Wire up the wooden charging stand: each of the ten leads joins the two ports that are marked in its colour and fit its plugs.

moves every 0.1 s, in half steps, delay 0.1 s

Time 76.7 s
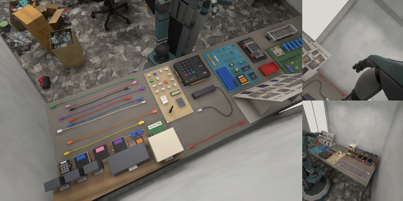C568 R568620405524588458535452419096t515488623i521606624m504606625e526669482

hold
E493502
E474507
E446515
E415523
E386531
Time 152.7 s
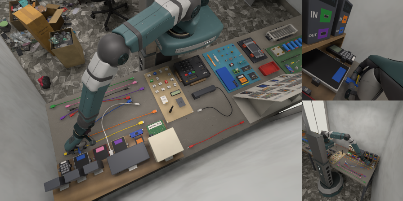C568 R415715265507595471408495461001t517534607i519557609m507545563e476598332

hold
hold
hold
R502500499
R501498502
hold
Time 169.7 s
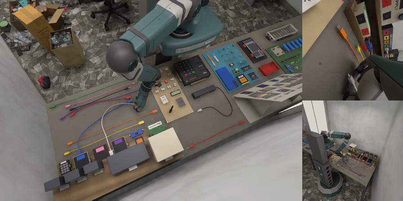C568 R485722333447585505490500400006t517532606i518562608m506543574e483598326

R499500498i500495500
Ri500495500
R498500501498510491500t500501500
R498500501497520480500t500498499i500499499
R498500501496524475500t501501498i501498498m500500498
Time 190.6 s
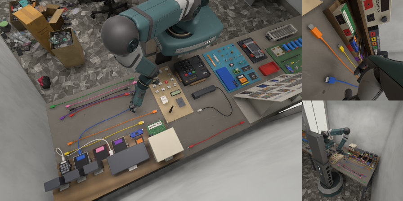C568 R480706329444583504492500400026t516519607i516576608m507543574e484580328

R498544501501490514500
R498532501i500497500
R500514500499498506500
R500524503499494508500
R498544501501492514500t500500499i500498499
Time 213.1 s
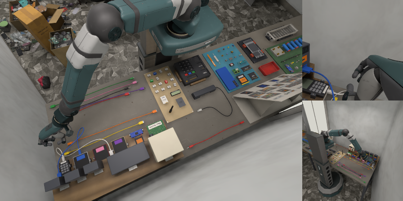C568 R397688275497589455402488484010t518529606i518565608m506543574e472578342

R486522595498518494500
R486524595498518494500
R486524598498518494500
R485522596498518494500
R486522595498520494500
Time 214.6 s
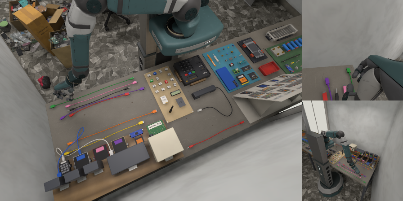C568 R390701332488588453403500524010t518529606i518565608m506543574e461577364

hold
R491514482496502501500t499495500i499505500
R484530462490502503500
R479540448486504505500
R476544441484504505500
R476546441484504505500
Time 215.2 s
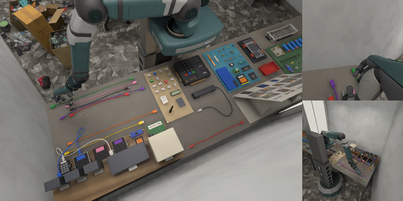C568 R386708323485584447403499526017t517525606i517569608m506543574e460589360

R478546444485504504500
R482544459487504502500
R490542473491502502500
R495534486
R499526496497500502500
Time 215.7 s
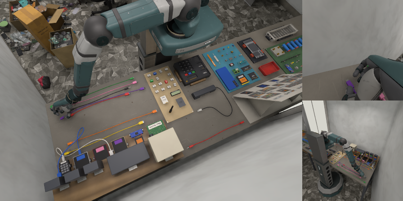C568 R381720311482577439404501528017t517525606i517570608m506543574e461606356

R502514499
R504504495
R509500486500498500500
R517500480500496500500
R522500473500494500500
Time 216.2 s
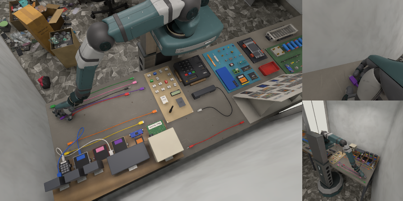C568 R382722308482576438404500527017t517525606i517570608m506543574e461608354

R526500471500494500500
R530498473500494500500
R532498473500494500500
R530500477500494500500
R527500482500494500500
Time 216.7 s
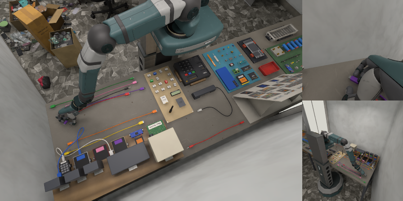C568 R390722301486576437402500522017t517525606i517570608m506543574e463606350

R517500490
hold
hold
hold
hold
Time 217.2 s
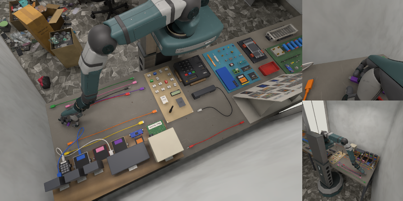C568 R393722300487576437402500520017t517525606i517570608m506543574e464606349

hold
hold
R495502504507496500500t500504500i500495500
R493502508513494498500t500506498i501495498m500500499
R493502510515492496500t501514495i502488494m500500497
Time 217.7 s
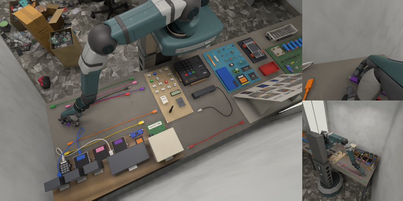C568 R392722300488579439402500518015t517526606i517568608m506543574e464605350

R492502509513492498500t502520491i503482490
R495500506512494499500t502518492i503484492m500500497
R496500505509496498500t499493503i499503504m500500502
R498502504504498499500t500496501i500500502m500500501
Rt500498500i500499501m500500497
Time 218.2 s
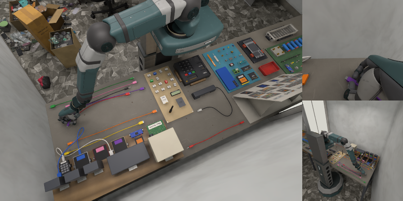C568 R391723302493585447401500513002t518534604i518560605m507543572e463604350

Rt500501500i500499500m500500497
Rt499496502i499505502m500500502
Rt499495502m500500502
Rt499494503m500500502
Rt500495502m500500503
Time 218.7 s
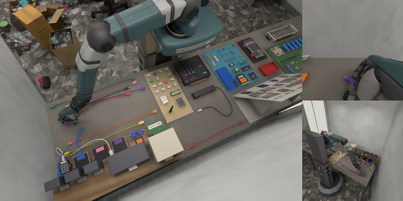C568 R391723302493585447401500513009t518530606i518564607m507543572e463604350

Ri500502501
Rt500503501i501496501
Rt500504500i501495500
hold
Rt499504499i500494499
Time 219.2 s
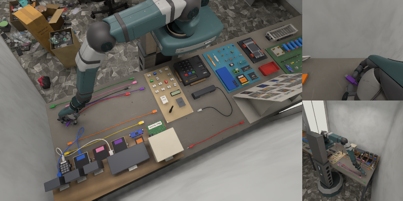C568 R391723303493585447401500513007t518530607i518562608m507543575e463604350

Ri500495500
R500502500i500495500
Rt499499500i500499500
Rt500500499i500499499m500500499
Rt500502499i500498498m500500497
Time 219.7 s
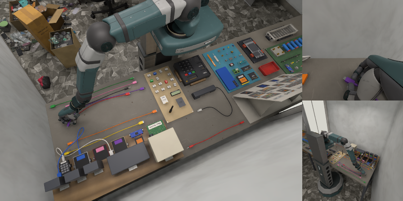C568 R391723302493585447401500513003t518532606i518557608m507543575e463604350

hold
Rt500503499i500497499m500500497
Ri501496499m500500497
Rt500502499m500500497
Rm500500497
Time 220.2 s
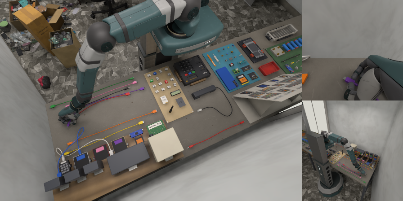C568 R391723303493585447401500513001t518534606i519557608m507543570e463604350

hold
Rm500500497
R499500498
R497492500
R493484500m500501498
R482484506500502500500t500501499i500497498m500501499
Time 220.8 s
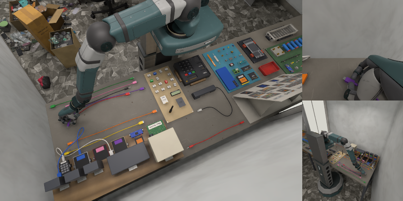C568 R391722303493585447401500513001t518534606i519557608m507543566e463603351

R476492511500504500500t500500499m500501500
R477506510m500500502
R486518505
R494514502507496500500t500501500m500500502
R498506501514490499500
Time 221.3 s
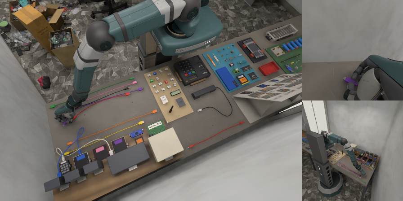C568 R386723304493585448401500514002t518533606i519557608m507544567e462606352

R498504501516486498500
R500508500516488498500
R500508500509492498500
hold
hold
